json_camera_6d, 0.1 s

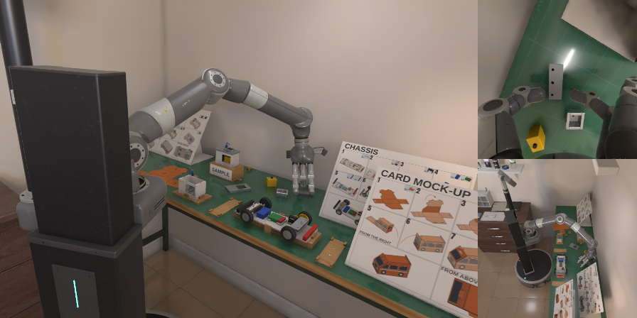R 278 108 1254, 10 96 26, -19 27 -94, 41, tips 0 -33 158, 30 122 159, 0 31 161, -30 125 157. Base. Camera 539, 7 -94 -33
{"arm": {"position": [0.278, 0.108, 1.254], "rotation": [0.977, -0.040, -0.210, -0.191, 0.272, -0.943], "gripper": 0.041, "thumb": [0.000, -0.033, 0.158], "index": [0.030, 0.122, 0.159], "middle": [0.000, 0.031, 0.161], "ring": [-0.030, 0.125, 0.157]}, "base": [0.000, 0.000, 0.000]}

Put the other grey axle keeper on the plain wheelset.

{"arm": {"position": [0.276, 0.131, 1.262], "rotation": [0.977, -0.041, -0.210, -0.191, 0.272, -0.943], "gripper": 0.042, "thumb": [0.000, -0.034, 0.158], "index": [0.030, 0.125, 0.156], "middle": [0.000, 0.031, 0.161], "ring": [-0.030, 0.124, 0.156]}, "base": [0.000, 0.000, 0.000]}
